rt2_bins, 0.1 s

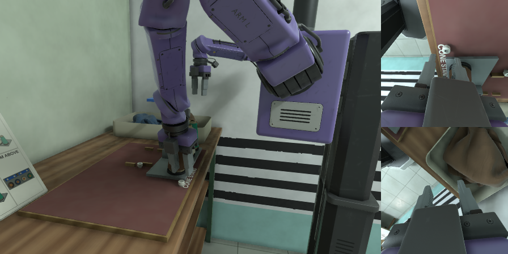R 457 -309 236, 0 0 -100, 91 -41 0, 50. L 317 184 70, -3 -27 -96, 100 -8 -1, 34. Base. Camera 62 762 341, 37 -90 -23, -92 -38 3

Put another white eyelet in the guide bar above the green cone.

0 128 128 128 128 128 128 118 128 129 125 128 128 128 163 128 128 128
